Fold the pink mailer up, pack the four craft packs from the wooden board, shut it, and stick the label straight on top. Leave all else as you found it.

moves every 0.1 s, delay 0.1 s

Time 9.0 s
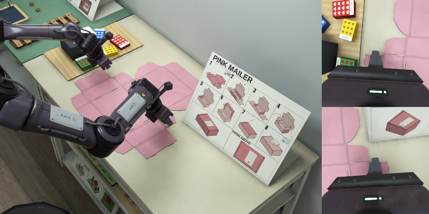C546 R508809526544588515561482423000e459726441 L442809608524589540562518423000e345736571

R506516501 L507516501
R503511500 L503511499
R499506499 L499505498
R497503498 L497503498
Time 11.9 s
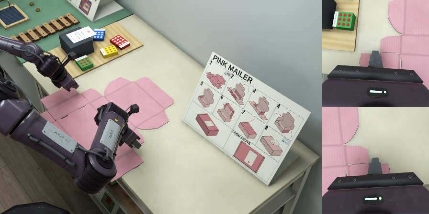C546 R478812502542589515562483423000e456728415 L411809576532585541561515422000e311733574

R489497519498501507500 L483500470504504489500
R489499519498501507517 L482500470504505489500
R488501519497501507500 L482499468504505489500
R487501521497501507500 L481499466504504488500e502516488
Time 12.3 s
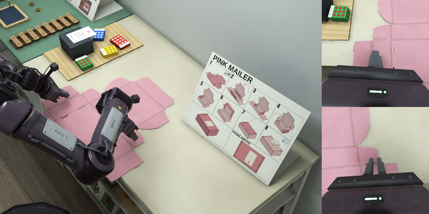C546 R474810510533594512563488423019e454734425 L404810563548577542557509418000e310726579

R486500523498500508509 L480499464505505487500e497523480
R485500524497500508500 L478499461506505486500
R484500525497501509509 L477499457506505485500e490526470
R484500526497501509500 L476498456505506485500e479523464
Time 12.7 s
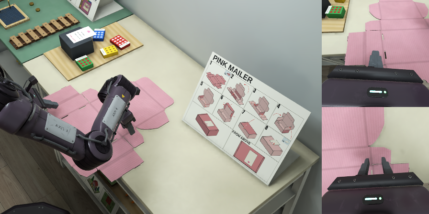C546 R468811521522597508564492424036e451737439 L395809548564564542552505415000e309734572

R484500526497501509510 L476498456505506485500e472519460
R484500526497501509500 L476498456506506485500e472515458
R485502524497501509505 L478504459505505486500e476512457
R488508520498500507500 L486519467504504489500e483512456
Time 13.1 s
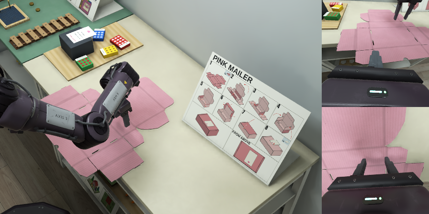C546 R462811531510599503563496423055e447735456 L386809531578547541546501411000e298742556

R492513514499500505500 L495534476502503493500e491513455
R496514506 L503542486501501497500e498513456
R499511501 L513541495e506512463
R500509498 L527528504
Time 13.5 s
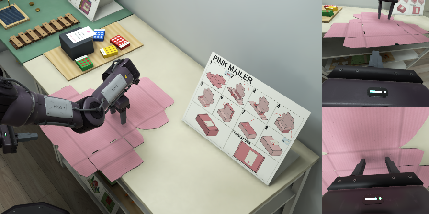C546 R457816539500600500563500423060e444732466 L382821518586533538541499409000e294748536

R500507499 L540513511
R500507500 L546504515
R500507500 L540501514
R500508499 L523499508
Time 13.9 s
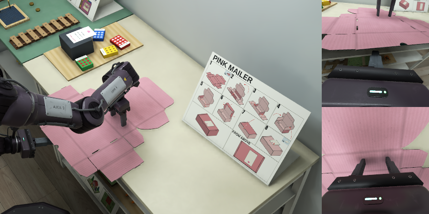C546 R457819539500600500563500423061e443733467 L397829522586533539541500409000e302752531

hold
L500500500
hold
L501497501
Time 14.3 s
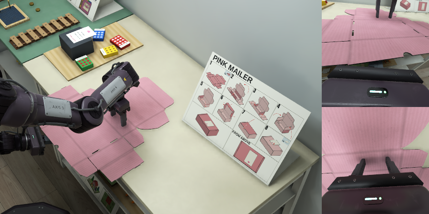C546 R457819539500600500563500423061e443732467 L403829524586533538541500409000e305753532

L504487502
L506477504
L505468504
L504463504e490491519
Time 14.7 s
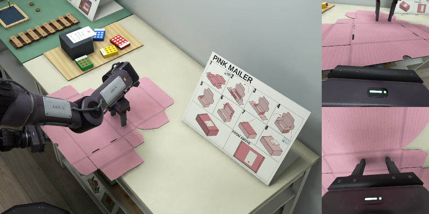C546 R457819539500600500563500423061e443732467 L404824525586534538541500409000e303752535

L505461504e492491519
L507461506e493492517
L510461508e495493516
L513463510e498494515
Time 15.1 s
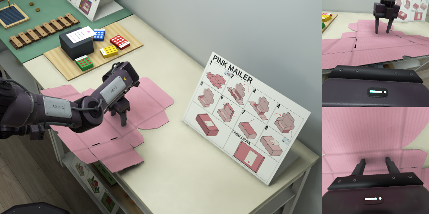C546 R457819539500600500563500423061e443732467 L406808527586534538541500409000e299748543

L515467512
L516471513
L516475513
L514481511
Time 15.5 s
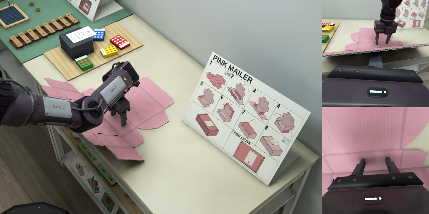C546 R457819539500600500563500422061e443732467 L412793532586534538541500409000e298746549

L509490507
L499502498
L486519488
L476532480
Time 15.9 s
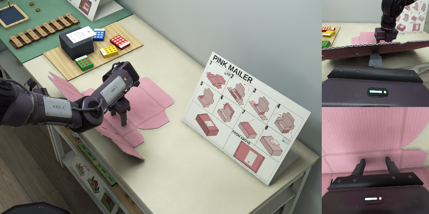C546 R457819539500600500563500422061e443733467 L416789535586534538541500409000e299745551

L472536476
L470534474e496505481
L467530472e495504480
R499504498 L466520471e491501480
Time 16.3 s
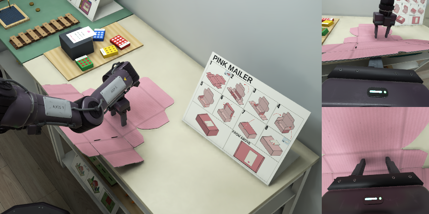C546 R457819539500600500563500422061e443732467 L406801526586533538541500409000e296747543

R499493498 L466502472e481495480
R500480498501500500495 L472482477e477490486
R504468498503500500500 L488465491500499500500e481488498
R511468496506500501480 L508461504500498500524e488491501
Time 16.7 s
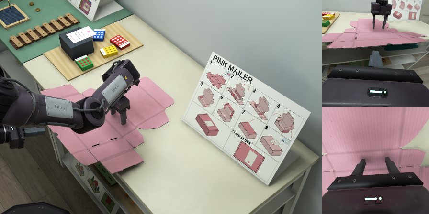C546 R458815539500600500563500423060e444733466 L390805514586534538541499409000e289745535

R523475495512501501500 L528476516500495500500e503504494
R532482494516502502474 L541495521500491500540e520516486
R535486493517503502500 L545507522500490500540
R535486493518503501485 L544512522500490500540
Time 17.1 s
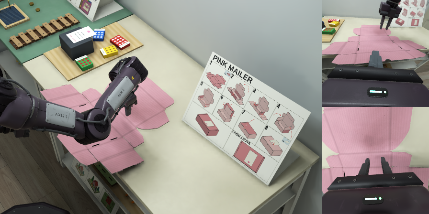C546 R464805538499599513562511423034e450734454 L397794518584534543546499411000e290746533

R533486493517502501500 L542515522500489500540
R533485495517502501488 L536518519500490500540
R535488499517503502500 L524525513500494500540
R538491504517503502500 L512531507500497500529
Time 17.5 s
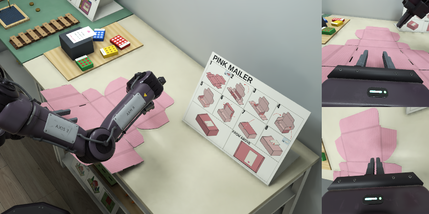C546 R482798535498591541559535427000e453734438 L419801529575534557561499421050e306754523

R541497512517504502500 L503532502
R542503519516505502500 L499529500e513503495
R537509521514504502500 L498524500e511503497
R529513520511504501500 L498517500e508502497
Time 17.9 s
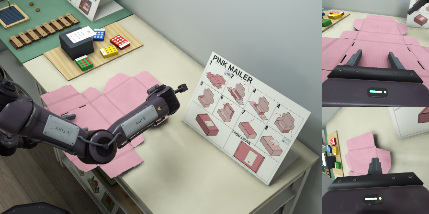C546 R500797540497578563553554435000e455733439 L422815530573533560563500423079e314756519

R515519516507503501500 L497511499
R505521512504502501500
R500518509502501500500 L496511500497500503500
R497514507
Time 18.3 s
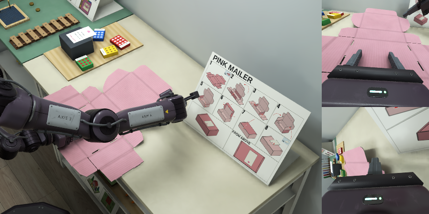C546 R509804546498569572549564440000e456727454 L423816530574530560563500423079e316757518

R495513506500501500500e498488523
R498509504e498488520
R501503501501500500500e498493513
hold
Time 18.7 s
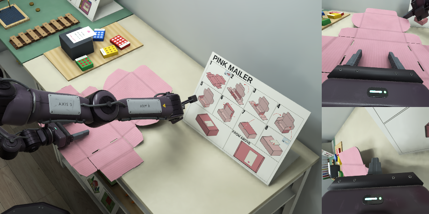C546 R508810549499568573548564440000e455722464 L423816530574530561564500423079e316757518

hold
hold
hold
hold
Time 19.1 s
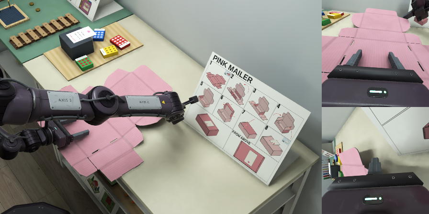C546 R509810549499568574548565441000e455721465 L423816530574530561564500423079e316757518

R489498507499499501500e501506491
R479494512498498503500e503510483
R478481506497495505500e507504479
R479468497496492508500e512494482
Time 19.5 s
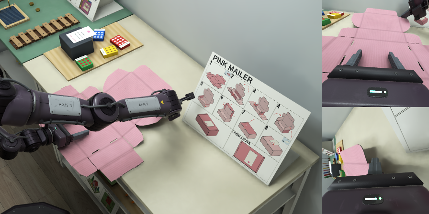C546 R504808552495569572548565441000e455723461 L423816531574530560564500423079e316757518

R474463492496490511500
R471461489496489512500
R466461485497488513500
R462463483497488513500
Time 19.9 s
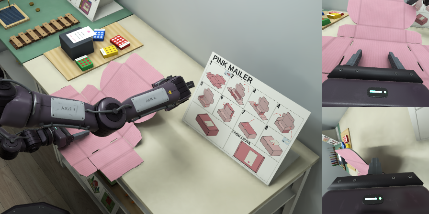C546 R495792547475571566546569444000e461720454 L423816530574530560564500423079e316757518

R459467479497488513500e509492483
R457474476498488512500e510491477
R456482473498489511500e508494471
R454491471498491510500e507496468
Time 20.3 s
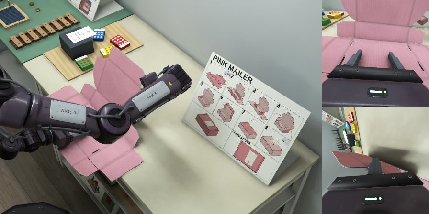C546 R481779539455567558543574448000e465717445 L423816531574530561564500423079e316757518

R453504471498492509500e502499468
R453517471498493507500e497506471
R460522474
R465528475
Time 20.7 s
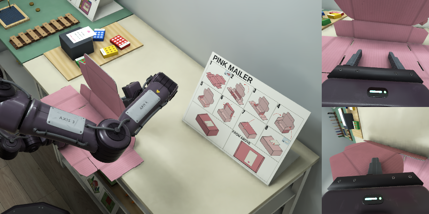C546 R461781525440562551540578451000e466717430 L423816530574530561564500423079e316757518

R470532478500503496500
R474536480499507492500
R475535480497507490500
R476531480495506489500
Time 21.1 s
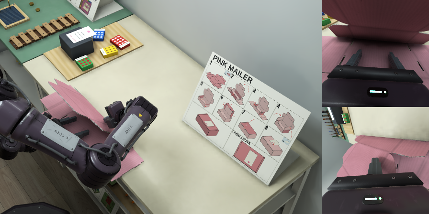C546 R449793516446565553542575449000e460723415 L423816530574530560564500423079e316757518

R480526484495504490500
R484521487495502494500
R489513491496500498500
R494507495
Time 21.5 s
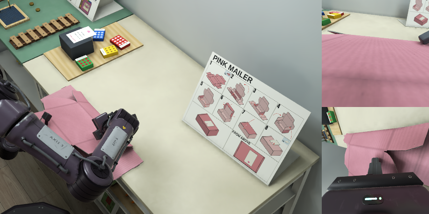C546 R442803510460575552548566442000e455725406 L423816530574530560564500423079e316757518

R503496502500499502500
R513485508502499504500
R524478514503498506500
R531478516504496508500
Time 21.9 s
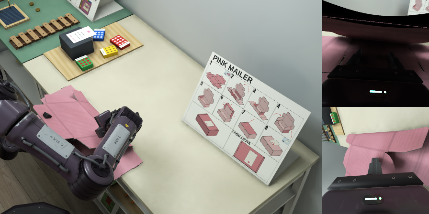C546 R445800511457573553546568443000e456724407 L423816530574530561564500423079e316757518

R534482516505495509500
R536488513505495509500
R537495510505498507500
R537503509506502503500
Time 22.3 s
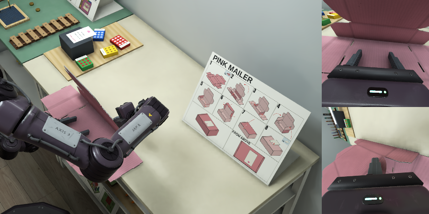C546 R460793517444562555540578452000e461723419 L423816531574530561564500423079e316757518

R535513506504504499500
R533520505502506495500
R525528501500507492500
R514534495498508491500
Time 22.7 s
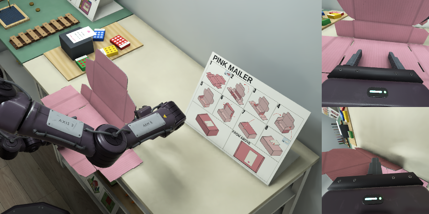C546 R476800520450560562539580454000e463722430 L423816530574530560564500423079e316757518

R502533488496507491500
R493526483496505492500
R485511481497502494500
R481497481498502496500
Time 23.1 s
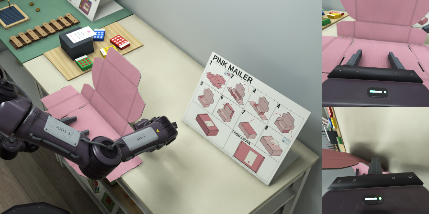C546 R476812515461568562543573447000e459727424 L423816530574530560564500423079e316757518

R477493485500505494500
R477491492502508490500
R477490498502509488500
R478491504501510486500
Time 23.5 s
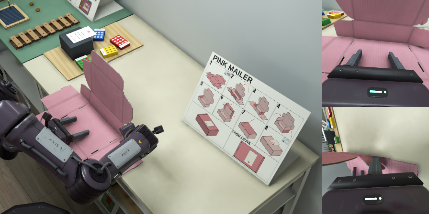C546 R468810508474572565547568443000e454726405 L423816530574530560564500423079e316757518

R478492510498509485500e492498484
R478494514495506486500
R481497519494503489500
R484501524494501493500
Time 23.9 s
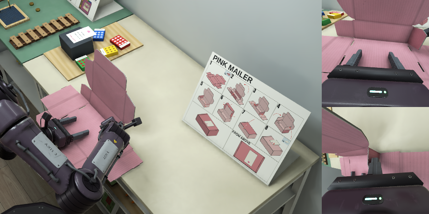C546 R458807513500577563553554435000e450726398 L423816530574531561564500423079e316757518

R489505528496500496500
R493507528498500498500
R496504518
R498501505
